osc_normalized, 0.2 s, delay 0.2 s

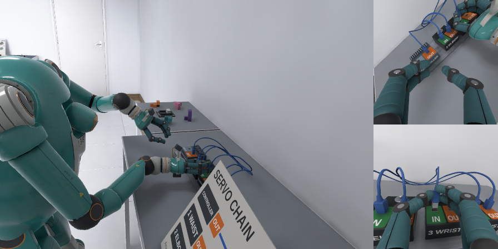R 591 -49 94, 99 -16 -2, -15 -97 17, 5, tips 0 -12 144, 12 8 146, -12 13 147. L 464 147 138, 73 -26 -63, -59 -69 -41, 23, tips 0 21 146, 12 -19 147, -12 -19 147. Base. Camera 227 -881 582, 29 89 -34, 96 -29 5

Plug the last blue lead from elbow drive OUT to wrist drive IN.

[0.000, 0.000, 0.000, 0.000, 0.000, 0.000, 1.00, 0.000, 0.000, 0.000, 0.000, 0.000, 0.000, 0.000, 0.000, 0.000, 0.000, 0.000, 0.000, 0.000, 0.000, 0.000, 0.64, 0.000, 0.000, 0.000, 0.000, 0.000, 0.000, 0.000, 0.000, 0.000, 0.000, 0.000, 0.000]
